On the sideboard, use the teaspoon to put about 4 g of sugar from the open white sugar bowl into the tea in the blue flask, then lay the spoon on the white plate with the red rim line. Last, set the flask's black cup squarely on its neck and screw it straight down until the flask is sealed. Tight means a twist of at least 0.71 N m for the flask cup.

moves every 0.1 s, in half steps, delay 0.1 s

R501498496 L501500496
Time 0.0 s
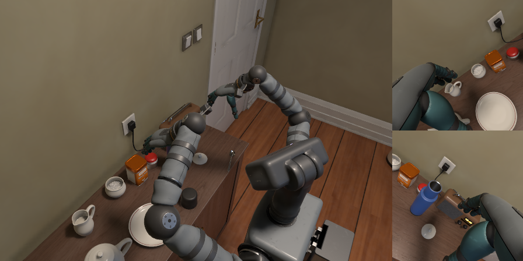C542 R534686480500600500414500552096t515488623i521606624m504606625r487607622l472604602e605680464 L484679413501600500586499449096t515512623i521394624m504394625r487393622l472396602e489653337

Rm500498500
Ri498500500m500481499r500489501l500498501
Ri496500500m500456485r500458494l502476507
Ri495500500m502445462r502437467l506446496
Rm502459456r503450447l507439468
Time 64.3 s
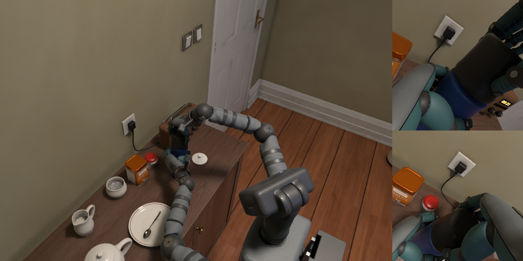C542 R492725479500600500433500574065t516510625i521590625m504591625r487584621l473594607e573697461 L493748483532527591594500467060t515489624i521415625m504414625r487411622l473410609e493740365

R500498502500584500500r501494500l500498501e446472470
R500498500501582502500t502545487l500498501
R502498500502582500500r501495500l500498501
R502498500500582500500
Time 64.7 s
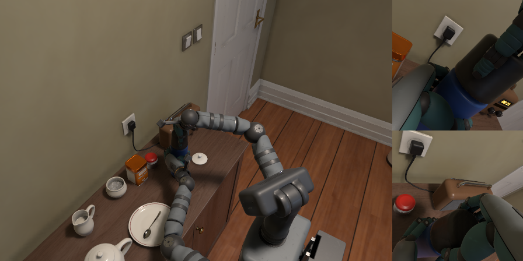C542 R491725480500600499490501599065t517509625i521589625m503590625r487583622l473591608e560692454 L493748483532527591594501467060t515489624i521415625m504414625r487411622l473410609e493740365

R502498500502580500500t501546487l500497501 Ll499501500
R502498500502576500500
R504496501502562500500
R504496499502546499500
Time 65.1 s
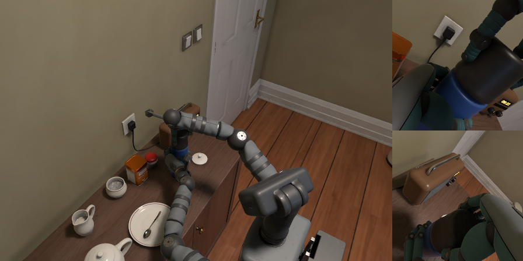C542 R491725481499600499540501592065t516509625i521589626m503589625r487583622l472589609e548693446 L493748483532527591594501467060t515489624i521416625m504414625r487411622l473410609e493740365

R506496500502536499500
R507496498502522500500
R507496496
hold
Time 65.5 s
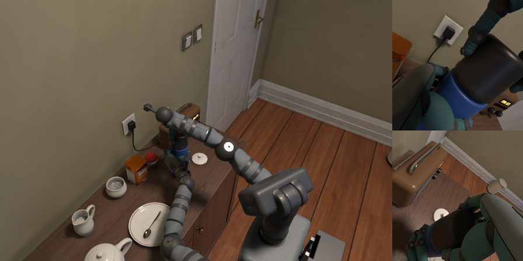C542 R491725481499600499559501581065t515509625i521589626m503589625r487583622l472589609e536696435 L493748483532527591594500467060t515489624i521415625m504414625r487411622l473411609e493740365

hold
R507496496502496500500t501527496i499485499m501491499r500497500l500499500
R507496496502494500500t500503500i500499500m500499500r500499500l500499500
R507496496502494500500t500499500i500501500m500501500r500501500l500501500
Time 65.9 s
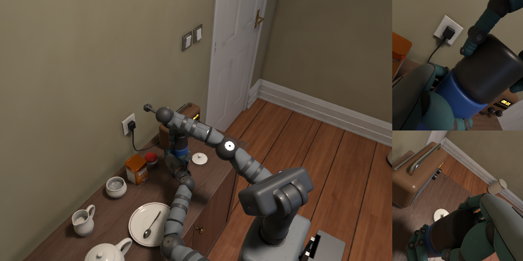C542 R491725481499600500557501582067t516508625i521589626m503589625r487583622l473588609e538695437 L493748483532527591594500467060t515489624i521415625m504414625r487411622l473411609e493740365

R505496495500492500500t499499500i500502500m500502500r500502500l500502500
R505498495500492500500t499500500i500503500m500503500r500503500l500503499
R505500495500490500500t499500500i500503500m500503500r500504500l500503499
R503502497500472500500t499494499i500508500m500508500r500509500l500508497
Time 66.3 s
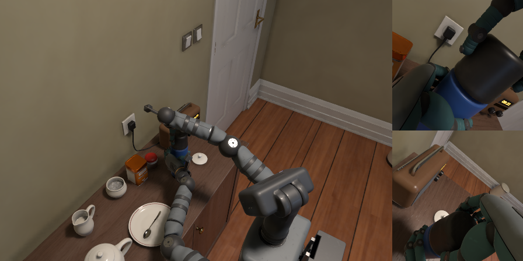C542 R491725481499600500553500585073t516504625i521592626m503592625r487586622l473589609e541694440 L493748483531527591594500467060t515489624i521416625m504414625r487411622l473411609e493740365

R503502497500454500500t499487499i500509500m500511500r500512500l499511495e551484544
R503500495500436500500t499488499i500508500m501508500
R502500492500418500500t500495500i500502500m501502500l500503498
R500500492500406500500t500502501i500498500m500497500l500501499
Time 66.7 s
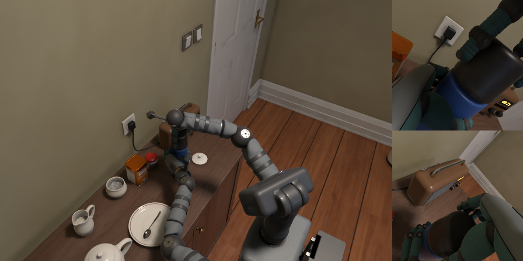C542 R491725481500600500508500600095t515492624i521602626m504602625r487597622l473597606e556692452 L493748483531527591594500467060t515489624i521416625m504414625r487411622l472411609e493740365

R502500492500402500500t500504501i500496500m500496500
R502500492500400500500t500503500e573520539
R502500492500400500500t500502500m500498500e563524530
R504498493500400500500e545530526
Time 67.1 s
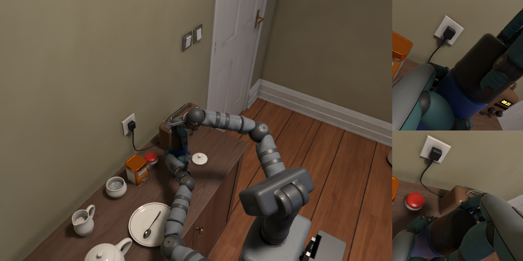C542 R491725480500600500444500583087t515496625i521598626m504598625r487597622l473594607e569694459 L493748483532527591594500467060t515489624i521416625m504414625r487411622l472411609e493740365

R503498495500400500500e530532520
R503498497500402500500 Lr501507500l499499500
R503500497502402500500
R505500497502408500500
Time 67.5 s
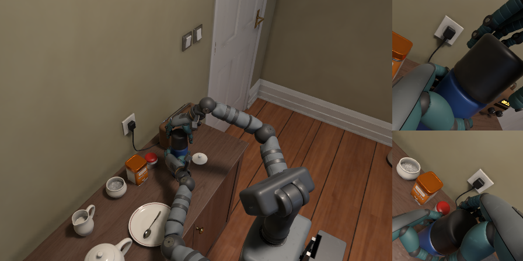C542 R492725479500600499401500513087t515496625i521598626m504597625r487597622l473594607e575702464 L493748483532527591594500467060t515489624i521415625m504414625r488411622l472410609e493740365

R505500497502422500500
R503500497501444502500
R501500496502472500500 Ll501503501
hold
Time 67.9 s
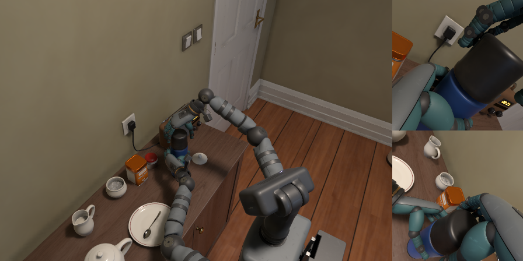C542 R492725479499600500404499471087t515496625i521598626m504597625r487597622l473594607e569703462 L493748483532527591594500467060t515489624i521415625m504414625r488411622l472410609e493740365

R503498497500500500500
hold
hold
Ll500501500
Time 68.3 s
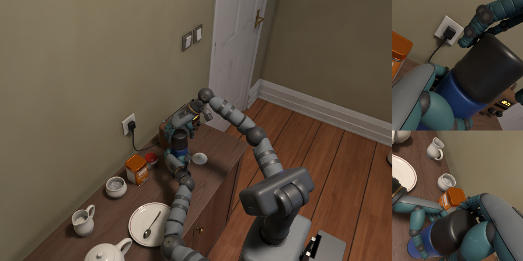C542 R492725480499600499404499471087t515496625i521598626m504597625r487597622l473594607e568703462 L493748483531527591594500467060t515489624i521415625m504414625r488411622l472411609e493740365

hold
hold
R502500499
hold
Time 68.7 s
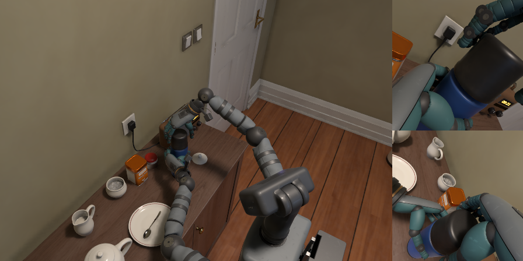C542 R493725480499600500404499471087t515496625i521598626m504597625r487597622l473594607e568703462 L493748483532527591594500467060t515489624i521416625m504414625r488411622l472411609e493740365

hold
hold
R501498496500502500500t500504500i500496500m500495500r500496500l499494502
R501498496500506500500
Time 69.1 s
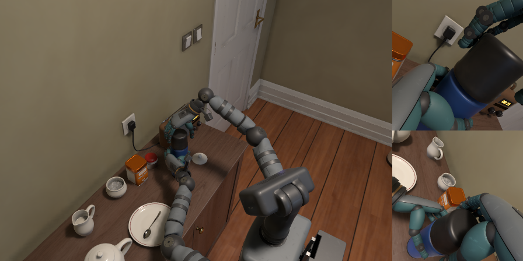C542 R493725480499600499404499472085t515497625i521597626m504596625r487597622l473592608e568703462 L493748483532527591594500467060t516489624i521416625m504414625r488412622l472411609e493740365

R501498496502508500500t500504500i500496500m500495500r500496500l499494501
R501500496502506500500t500504500i500496500m500495500r500496500l499499499
R501500496500506500500t500504500i500496500m500495500r500496500l499501499 Lm501516497l499500500
R501500496500506500500t500504500i500496500m500500499r500496500l499502498
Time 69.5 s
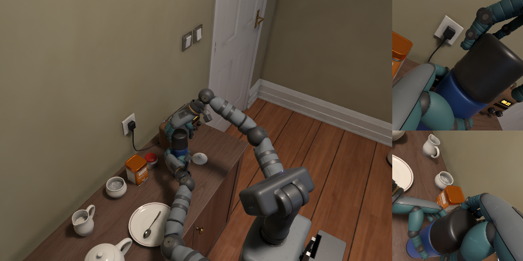C542 R492725480499600500403499477073t515503625i521591626m504591625r487591622l473583611e570703463 L493748483532527591594500467060t515489624i521416625m504414625r488412622l472411609e493740365

R503498497500506500500t500504500i500496500m500501500r500496500
R503498497500510500500t500504500i500501500r500495500
R501500496500520500500t500504500i500501500r500495500l500497499
R501500496500534500500t500504500r500495500l500494500e518492502
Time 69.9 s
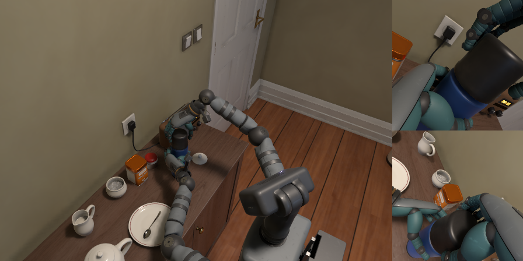C542 R492725480499600500401499486070t515507625i522591625m504592625r487585622l472584609e572704463 L493748483532527591594500467060t515489624i521416625m505414625r488412622l472411609e493740365

R499500498500554500500t500504500r500495500l500494500
R499498498500570500500t501508500i499495500m500497500r500502500l500507500
R499498498500578500500t502526497i499485500m500492499
R499498498500580500500t504542491i499477499m500488499
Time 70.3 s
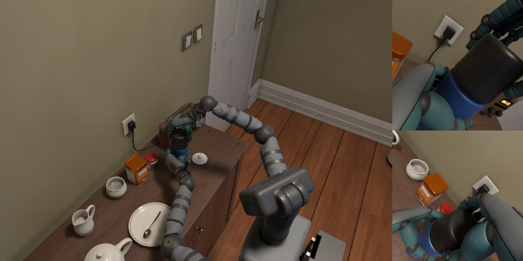C542 R492725480500600500406500534067t515509625i522591625m504591625r487585622l472587609e577701464 L493748483532527591594500467060t516489624i521415625m505414625r488412622l472411609e493740365

R499498498500578500500t504545488i499474498m500487498r500497500
R498498500500576502500t504545487i499472497m500484498r501494499l500499500e473472485
R498498500500568502500i498471497l500497500
R500498500500554502500t503545487r500494499
